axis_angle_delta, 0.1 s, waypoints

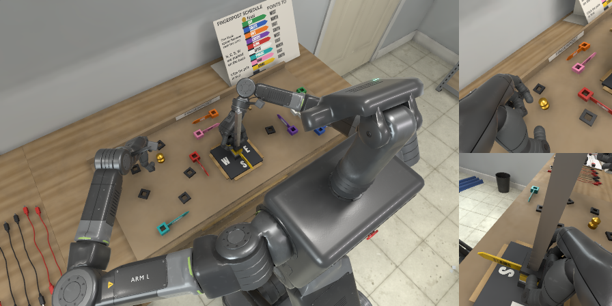R 402 -46 83, -45 2 -89, 2 100 2, 17, tips 18 24 107, 18 68 108, 6 45 63, -10 43 56, -22 42 51. L 472 243 178, -11 -29 -95, -94 34 0, 25, tips 16 -19 107, 16 -74 108, 6 -44 74, -9 -40 66, -21 -39 60. Base. Camera -76 328 1004, 43 -31 -85, -57 -82 1

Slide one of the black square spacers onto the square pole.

right position: 0.0 0.1 -1.0; rotation: 0.03 -0.98 -0.21 0.3; gripper: 0.3; thumb: 0.1 1.0 -0.4; index: 0.1 -0.9 -0.3; middle: 0.0 -0.1 0.1; ring: 0.0 0.0 0.0; little: 0.1 -0.1 0.1
left position: 0.0 0.1 0.0; gripper: 2.6; thumb: 0.0 0.0 0.0; index: -0.1 0.0 0.0; middle: 0.0 0.0 0.0; ring: 0.0 0.0 -0.1; little: 0.0 0.0 0.0
base: 0.0 0.1 0.0
